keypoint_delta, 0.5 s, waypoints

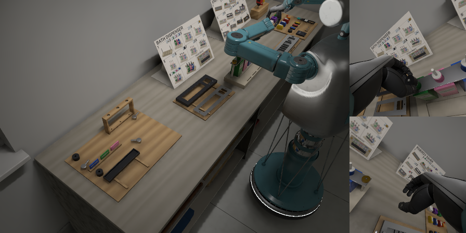R 612 896 1685, 0 100 0, -65 1 76, 28, tips 15 25 124, 24 68 126, 7 68 125. L 385 956 1456, 0 100 3, 94 1 -33, 24, tips 15 -27 124, 24 -67 125, 6 -67 125. Base. Camera 1139, 0 72 70, 100 -1 0

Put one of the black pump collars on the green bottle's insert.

Rt500500500i500500500m500500500 L500514500486499505514500495t501481495i499510497m500509497
